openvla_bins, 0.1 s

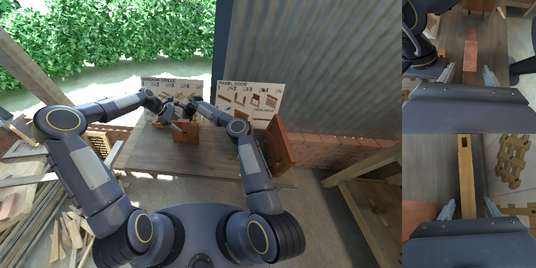R -147 -65 894, -53 49 69, 10 -77 63, 67. L -112 -48 727, 64 53 56, -10 78 -62, 65. Base. Camera 719, 0 -62 -78

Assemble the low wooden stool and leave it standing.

127 129 129 128 128 128 64 129 129 128 128 128 128 58 128 128 128
